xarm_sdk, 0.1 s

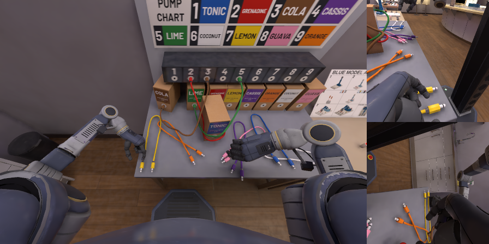R 301 -200 983, 50 34 -80, -57 82 0, 26, tips 15 18 124, 15 76 125, 6 43 74, -10 40 66, -21 39 59. L 306 222 859, -65 1 -76, 1 100 0, 27, tips 15 -18 124, 15 -76 125, 6 -43 74, -10 -40 66, -21 -39 59. Base. Head 0 55. Camera 104 0 1446, 57 0 -82, 0 -100 0
right.set_servo_cartesian([300.7, -200.4, 982.6, -180.0, 37.0, -145.6])
right.set_gripper_position(231)
right.move_thumb(15.2, 18.4, 124.3)
right.move_index(15.1, 75.6, 125.1)
right.move_middle(6.4, 43.5, 74.4)
right.move_ring(-10.0, 39.9, 66.2)
right.move_little(-21.1, 39.4, 59.2)
left.set_servo_cartesian([305.7, 222.0, 858.5, -179.8, -40.3, 179.2])
left.set_gripper_position(236)
left.move_thumb(15.4, -17.9, 124.0)
left.move_index(15.1, -75.6, 125.1)
left.move_middle(6.4, -43.4, 74.3)
left.move_ring(-9.7, -40.1, 65.8)
left.move_little(-21.4, -38.7, 59.3)
base.move(0.0, 0.0, 0.0)
head.move(0.0, 55.0)

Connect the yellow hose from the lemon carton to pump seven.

right.set_servo_cartesian([300.7, -200.4, 982.7, -180.0, 37.0, -145.6])
right.set_gripper_position(234)
right.move_thumb(15.2, 18.5, 124.3)
right.move_index(15.1, 75.9, 125.2)
right.move_middle(5.7, 43.5, 74.7)
right.move_ring(-10.0, 39.8, 66.2)
right.move_little(-21.4, 39.6, 58.7)
left.set_servo_cartesian([299.6, 215.1, 849.1, -179.8, -40.3, 179.2])
left.set_gripper_position(178)
left.move_thumb(15.4, -22.9, 124.0)
left.move_index(15.1, -71.6, 125.1)
left.move_middle(6.4, -43.4, 74.4)
left.move_ring(-9.7, -40.2, 66.0)
left.move_little(-20.6, -38.9, 59.4)
head.move(0.1, 54.9)
